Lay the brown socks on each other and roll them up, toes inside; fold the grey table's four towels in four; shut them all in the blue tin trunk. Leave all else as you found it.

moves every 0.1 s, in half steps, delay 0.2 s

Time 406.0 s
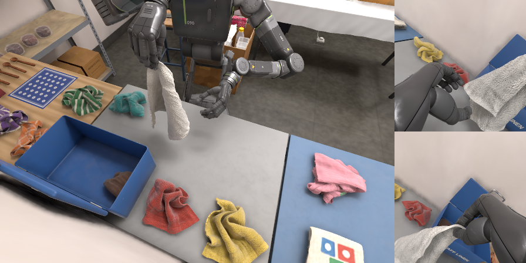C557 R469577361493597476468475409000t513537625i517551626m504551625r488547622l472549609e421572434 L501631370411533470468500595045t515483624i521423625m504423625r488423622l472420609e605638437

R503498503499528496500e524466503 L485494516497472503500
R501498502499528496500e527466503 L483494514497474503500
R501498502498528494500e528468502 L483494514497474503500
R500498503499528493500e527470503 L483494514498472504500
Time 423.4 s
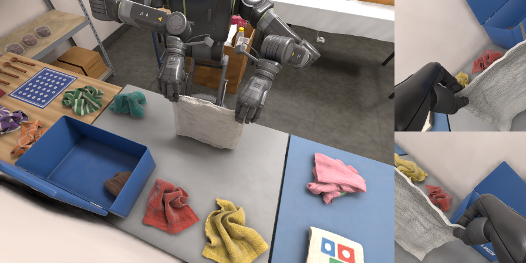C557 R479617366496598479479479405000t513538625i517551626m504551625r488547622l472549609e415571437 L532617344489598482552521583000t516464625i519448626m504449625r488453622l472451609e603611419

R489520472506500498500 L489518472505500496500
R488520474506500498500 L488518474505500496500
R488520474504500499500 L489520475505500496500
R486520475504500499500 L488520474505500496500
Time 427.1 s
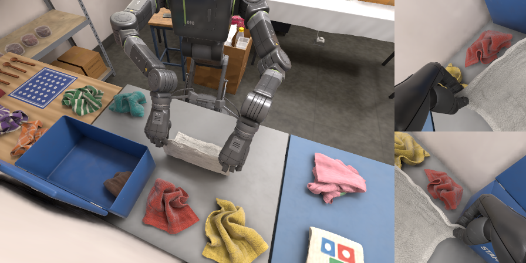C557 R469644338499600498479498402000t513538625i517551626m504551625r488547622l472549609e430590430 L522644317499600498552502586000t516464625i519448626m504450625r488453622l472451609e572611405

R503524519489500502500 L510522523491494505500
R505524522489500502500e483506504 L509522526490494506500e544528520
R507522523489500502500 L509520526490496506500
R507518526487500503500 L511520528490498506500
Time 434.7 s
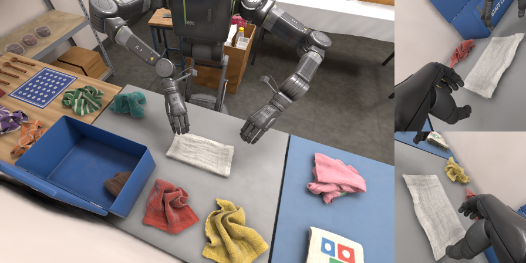C557 R483651363505598483537483409072t515503624i521590625m504590625r487590622l472592608e412577437 L548647349483598487581521555040t515480624i521426625m504426625r487425622l472423609e618610432

R500494500
hold
hold
hold
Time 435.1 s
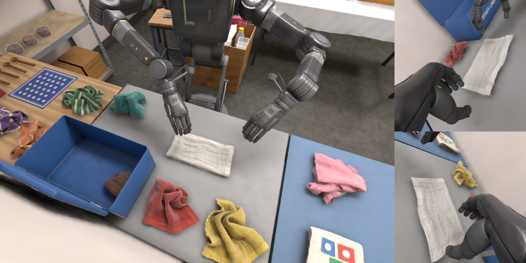C557 R483649362506599487543486411072t515503624i521590625m504590625r487590622l472592608e414574437 L549644349485598491585518550040t515480624i521426625m504426625r487425622l472423609e616610430

hold
hold
R500500503
hold
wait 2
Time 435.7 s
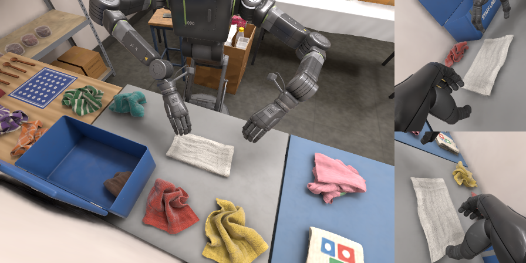C557 R483649362506599487543486411072t515503624i521590625m504590625r487590622l472592608e414574437 L549644349485598491585518550040t515480624i521426625m504426625r487425622l472423609e616610430

L500496503
R500498506 L500496506 B501500500
R499498508 L499496508 B503500500
R501498510 L501498510 B504500500
R502498511 L502498511 B505500500
R502498514 L500498516 B506500500
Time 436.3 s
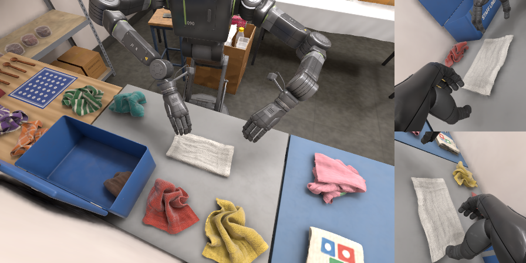C557 R483649362506599487543486411072t515503624i521590625m504590625r487590622l472592608e413574436 L550644349485598491585518550040t515480624i521426625m504426625r487425622l472423609e617609430

R501496520 L503496519 B508501500
R501498520 L504496520 B509501500
R504498523 L504498523 B510500500
R505498525 L504498526 B511500499
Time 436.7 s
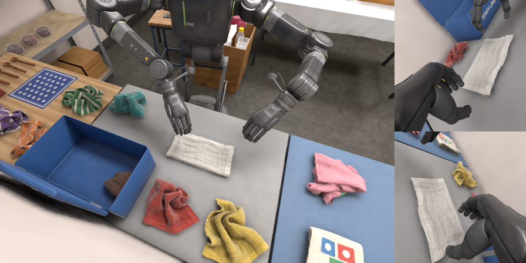C557 R483649362506599487543486411072t515503624i521590625m504590625r487590622l472592608e412574434 L550644349485598491585518550040t515480624i521426625m504426625r487425622l472423609e618609429

R504498529 L504496529 B512501499
R504498529 L504496529 B512501500
R506498532e495494504 L508498530 B513500500
R506498532 L507498533 B514500500
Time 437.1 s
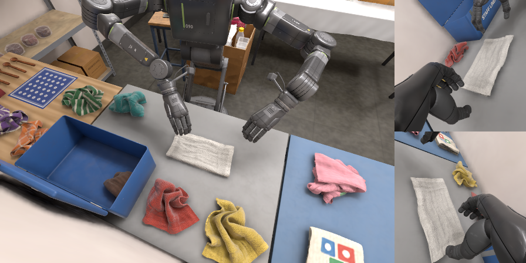C557 R483649362506599487543486411072t515503624i521590625m504590625r487590622l472592608e409575431 L550644349485598491585518550040t515480624i521426625m504426625r487425622l472423609e620608428

R506498534 L506496534 B515501500
R506500534 L504498536 B516501500
R509498535 L507498536 B516501499
R507498536 L507498536 B516500499
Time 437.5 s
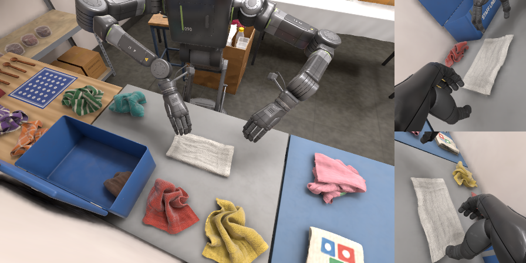C557 R484649362506599487543486411072t515503624i521590625m504590625r487590622l472592608e406574426 L550644349485598491585518550040t515480624i521426625m504426625r487425622l472423609e623605427

R506498537 L507498539 B517500500
R507498539 L507496539 B517501500
R507498536 L506498537 B517501500
R509498538e497496503 L507498536500498500500 B517501499
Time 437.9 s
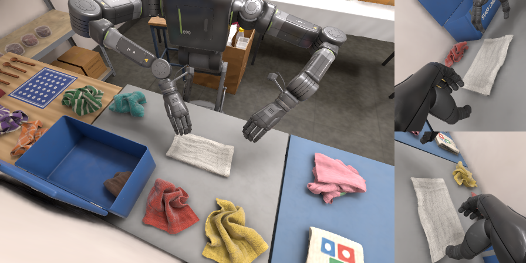C557 R483649362506599487543486411072t515503624i521590625m504590625r487590622l472592608e402575420 L550644349485598491585518550040t515480624i521426625m504426625r487425622l472423609e625602426

R507498539e497496503 L507498539 B517501500
R504498536e497496503 L506498537 B516501500
R507498536 L506498537 B516500500
R506496534500498500500 L507496536 B515500499
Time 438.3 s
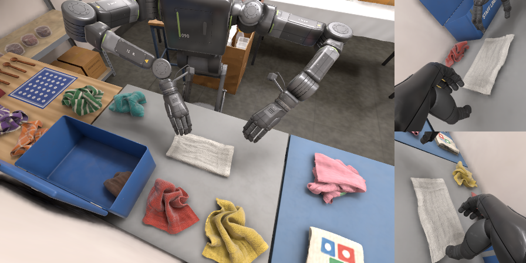C557 R484650362506599487543486411072t515503624i521590625m504590625r487590622l472592608e400575412 L550644349485598491584518551040t515480624i521426625m504426625r487425622l472423609e627596424

R506500534 L506498534 B515501499
R506498532 L506498532 B515501500
R509498532 L508498530 B514501500
R506498529 L506498529 B513500500
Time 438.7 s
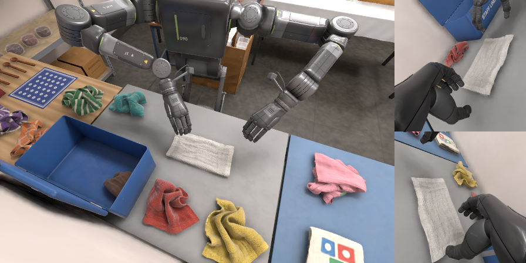C557 R483649362506599487543486411072t515503624i521590625m504590625r487590622l472592608e398576408 L550644349485598491584518551040t515480624i521426625m504426625r487425622l472423609e628592423

R504498529 L504496529 B512500500
R502498524 L502496527 B511500500
R504498523 L502498524 B510501499
R504498520e503496497 L504498520 B509501500
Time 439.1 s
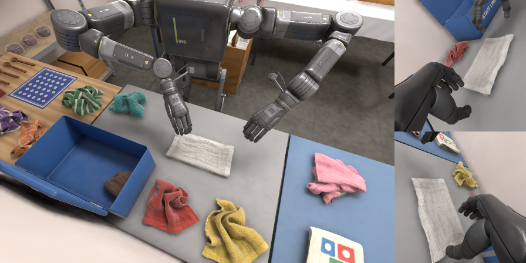C557 R484649362506599487543486411072t515503624i521590625m504590625r487590622l472592608e396576402 L550644349485598491584518551040t515480624i521426625m504426625r487425622l472423609e628587422

R504498517e506494498 L504498517 B508501500
R503498516 L502498517 B507500500
R500498513 L499496514 B505500500
R499500511 L499500511 B504500500
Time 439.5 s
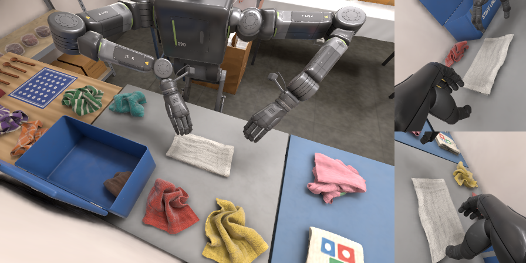C557 R484649362506599487543486411072t515503624i521590625m504590625r487590622l472592608e396576397 L551644349485598491584518551040t515480624i521426625m504426625r487425622l472423609e628584422

R499498508 L499498508
R500498506 B502500500
hold
hold
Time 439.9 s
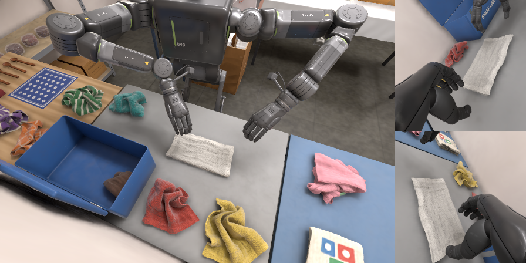C557 R484649362506599487543486411072t515503624i521590625m504590625r487590622l472592608e396576396 L550644350485598491584518551040t515480624i521426625m504426625r487425622l472423609e627582421

R498498501
hold
hold
hold
R503502497500496500500
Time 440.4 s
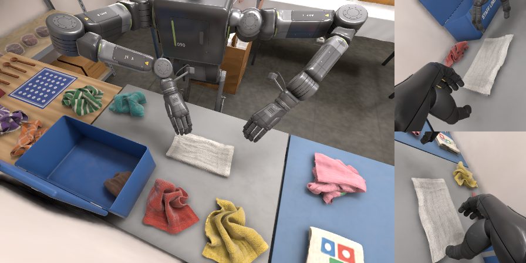C557 R484649362506599487543486411072t515503624i521590625m504590625r487590622l472592608e396577395 L550644350485598491584518551040t515480624i521426625m504426625r487425622l472423609e627582421

R506508492501490502500
R514514485503480503500
R519520479503472503500
R523524475504466505500
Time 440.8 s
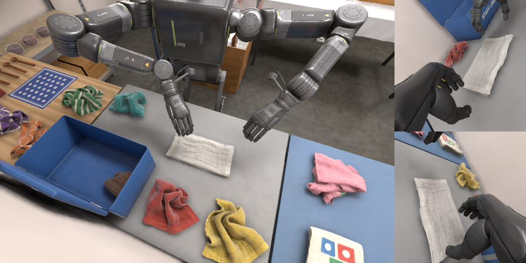C557 R485651361506599488548487413072t515503624i521590625m504590625r487590622l472592608e396577395 L550644350485598491584518551040t515480624i521426625m504426625r487425622l472423609e627582421

R527528474504464505500
R528528471504462505500
R529528472505462503500
R527526474505462503500e558478479
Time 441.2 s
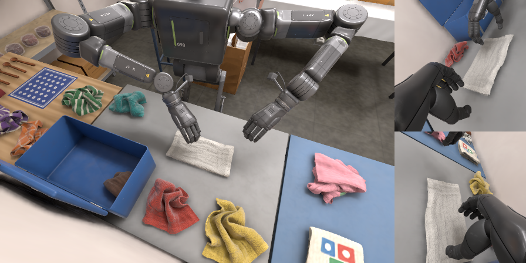C557 R491657355504600493570492429072t515503624i521590625m504590625r487590622l472592608e403575392 L550644349485598491584518551040t515480624i521426625m504426625r487425622l472423609e627582421

R526526475504464505500e561482479
R523526475504466505500e562484481
R522520473501470504500e545512482
R523518475501472502500e511554485
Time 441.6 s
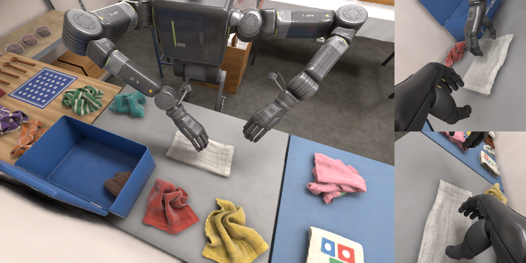C557 R497663350502600498586497449072t515503624i521590625m504590625r487590622l472592608e415571388 L550644349485598491584518551040t515480624i521426625m504426625r487425622l472423609e627582421

R521524482503472503500e495590485
R514526485503476503500e495584491
R509526492501484502500e503558495
R505522496e507532496
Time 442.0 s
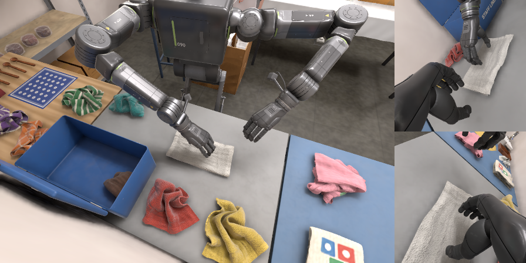C557 R501668346500600500594500466072t515503624i521590625m504590625r487591622l472592608e416584385 L550644349485598491584518551040t515480624i521426625m504426625r487425622l472423609e627582421

R503520500e504518499
R498518501e504514499
R497516503e504510499
R497512503e504508499
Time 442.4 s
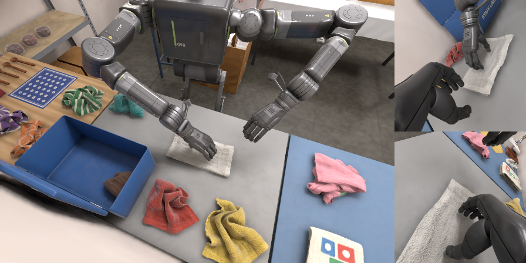C557 R502672345500600500595500468072t515503624i521590625m504590625r487590622l472592608e417589385 L550644349485598491584518551040t515480624i521426625m504426625r487425622l472423609e627582421

R498510501e504506499
Re504504499
R498502501
hold
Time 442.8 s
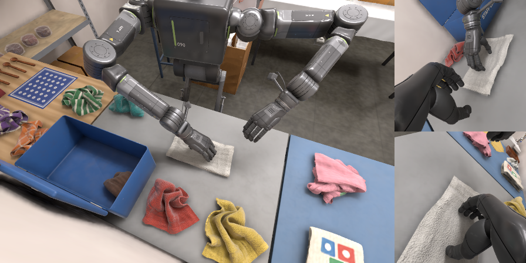C557 R502675345500600500595500468072t515503624i521590625m504590625r487590622l472592608e418591384 L550644349485598491584518551040t515480624i521426625m504426625r487425622l472423609e627582421

hold
R498500501
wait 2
Rt500503500i500498500m500498500r500499500l500498501
Rt500506500i500497500m500499500r500494500l500494501
Rt500510500i500495500m500497500
Rt500511500i500494500m500497500r500494500l500496500
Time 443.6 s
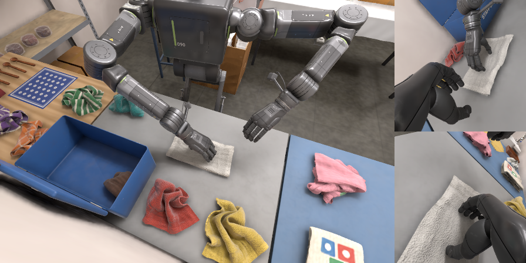C557 R502675345500600500595500468071t515504624i521589625m504590625r487590622l472591609e418591384 L550644349485598491584518551040t515480624i521426625m504426625r487425622l472423609e627582421

Rt500509500i500494500m500496500r500496500l500497500
Rt500505500m500496500r500495500l500496500
Ri500497500r500496500l500496500
Rt500499500m500498500r500498500l500499500
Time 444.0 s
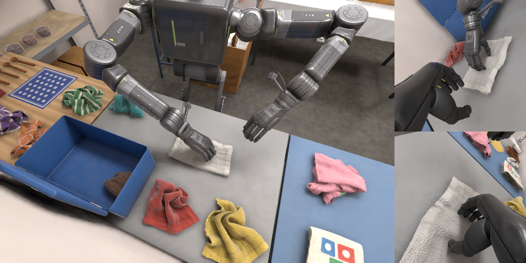C557 R502675345500600500595500468054t515515624i521583625m504585625r487582622l472583609e418591384 L550644349485598491584518551040t515480624i521426625m504426625r487425622l472423609e627582421

Rt500497500m500498500r500502500l500502500
Rm500497500
Rt500500501i500498500r500499500l500499500
Rt500502500i500499500m500500501r500496500l500497500
Rt501510499i500495500m500498500l500496500
Rt501517497i500491499m500496499r500497500
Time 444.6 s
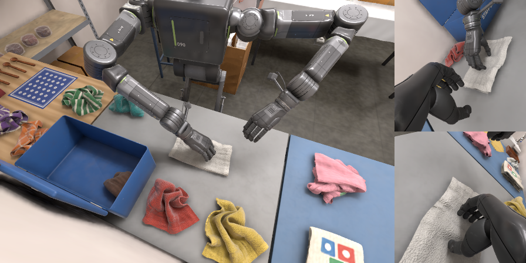C557 R502675345500600500595500468053t515514625i521581625m504582625r487581622l472582609e418591384 L550644349485598491584518551040t515480624i521426625m504426625r487425622l472423609e627582421

Rt501520496i500489499m500494499r500497500l500497500
Rt501516497i500490499m500493500r500496500l500496500
Rt501508499r500495500l500495500
Rt500501501m500496500r500494500l500494500
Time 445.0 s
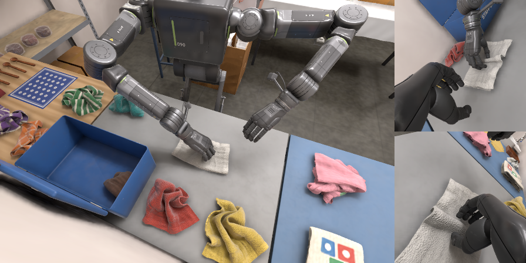C557 R502675345500600500595500468026t516533621i521571625m504576624r487575622l472577609e418591384 L550644349485598491584518551040t515480624i521426625m504426625r487425622l472423609e627582421

Rt500499501m500497500r500494500l500495500
Rt500497501i500499500r500497500l500498500
Rt499490502i500501501m500499501r500501500l500501500
Rm500498501
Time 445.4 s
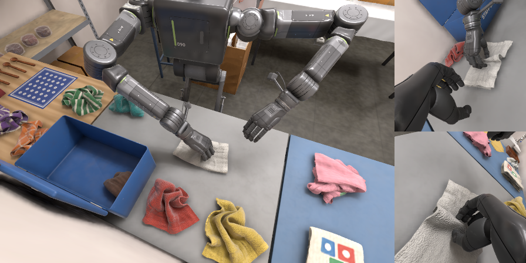C557 R502675345500600500595500468023t516532623i521569624m504572625r487569622l472571609e418591384 L550644349485598491584518551040t515480624i521426625m504426625r487425622l472423609e627582421

Rt499495502r500499500l500499500
Rt500501500m500499500r500496500l500496500
Rt501510498i500496499m500497499r500495500l501495500
Rt501517495i500492498m500495498
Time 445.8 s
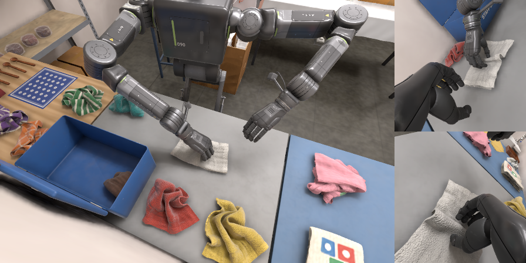C557 R502675345500600500595500468030t515525625i521569625m504571626r487569622l472571609e418591384 L550644349485598491584518551040t515480624i521426625m504426625r487425622l472423609e627582421

Rt501517495i500491498m500495498
Rt502519493i500489497m500494498r500498500l500499500
Rt502517494i499490497m500495499l500498500
Rt502516494i499489497m500495499
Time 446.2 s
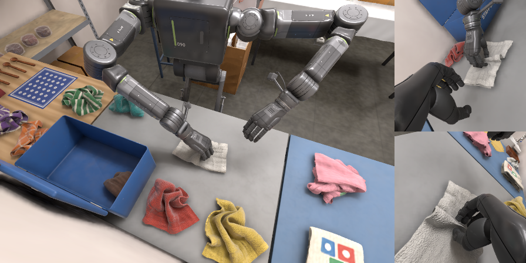C557 R502675345500600500595500468013t516537621i521564624m504567624r487565622l473567609e418591384 L550644349485598491584518551040t515480624i521426625m504426625r487425622l472423609e627582421

Rt502515494i499488497m500495499r500498500l500498500
Rt502516494m500494499r500497499l500498500
Rt502516493i500487496l500497500
Rt502517493i500486496m500494499r500497500
Rr500497500l500498500
Rt502518492m500494498l500498500
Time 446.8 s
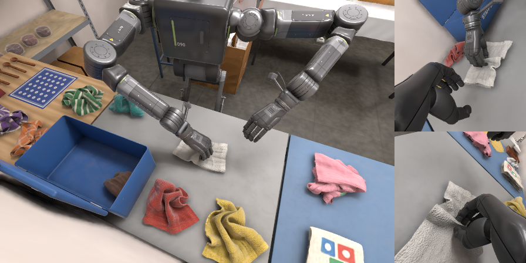C557 R502675345500600500595500468007t516541621i521563625m504564624r487562622l473562609e418591384 L550644349485598491584518551040t515480624i521426625m504426625r487425622l472423609e627582421

Ri499485495m500493498r500497500l500498500
Rt502519492
hold
Ri499485495r500498499l500499500
Rm501493498
Rt502520491i499484495r500498499l500499500
hold
Rr501498500l500499500
Ri500484494m500493497r501497500l500499500
hold
R498498501
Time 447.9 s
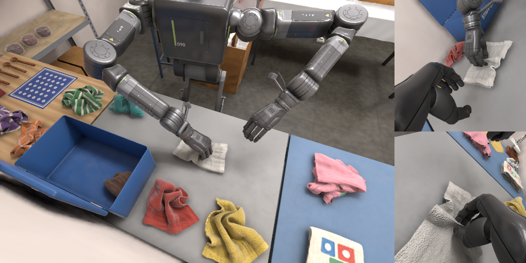C557 R502675345500600500595500468006t516541622i521562626m504561625r488558622l472558609e418591384 L550644350485598491584518551040t515480624i521426625m504426625r487425622l472423609e627582421

R497494503i499484494
R497490503t502521490
R498486501
R498482501
R498480501
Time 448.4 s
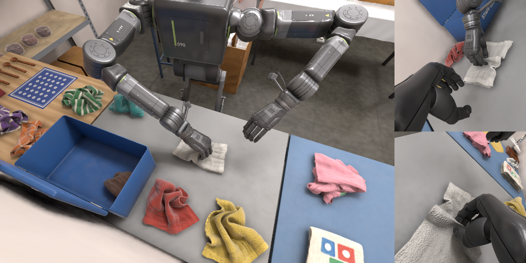C557 R502674345500600500595500468005t516541622i521562626m504561624r488557622l472558609e417591385 L550644349485598491584518551040t515480624i521426625m504426625r487425622l472423609e627582421

R498478501
R498478501
R498476501
R498474501l500499500e504478499
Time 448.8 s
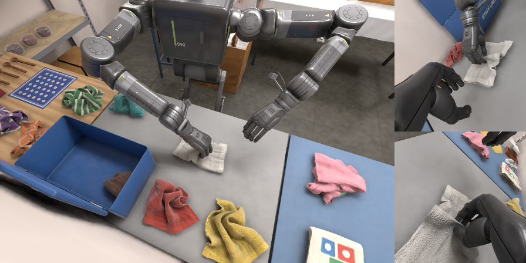C557 R502670345500600500595500468005t516541622i521562626m504560624r488556622l472558609e417588385 L550644349485598491584518551040t515480624i521426625m504426625r487425622l472423609e627582421

R498468501501500502500i499483494e503476500
R498464501e501476502
R496462501500500503500
R496462501500500503500m500494498
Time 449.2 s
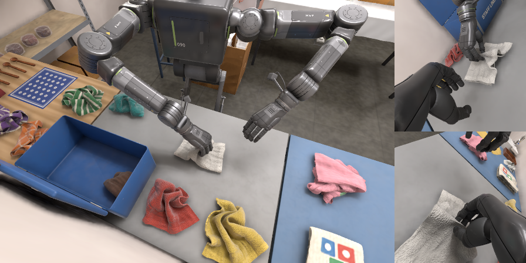C557 R502664345499600500595501468005t516541622i521562626m504560624r488556622l472557609e416584385 L550644349485598491584518551040t515480624i521426625m504426625r487425622l472423609e627582421

R496462501503502503500
R496462501503502503500
R496462501m501494498
R496462501500500503500
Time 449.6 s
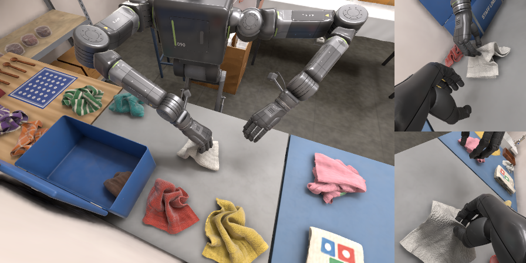C557 R501657345497600501595503468004t516541622i521561626m504560624r488556622l472557609e416579386 L550644349485598491584518551040t515480624i521426625m504426625r487425622l472423609e627582421

R496462501501502504500t503522490
R497460500r500499500
R497462500m500494497e505474503
R494462500501500502500i499483494m500493497l500499500e502472506
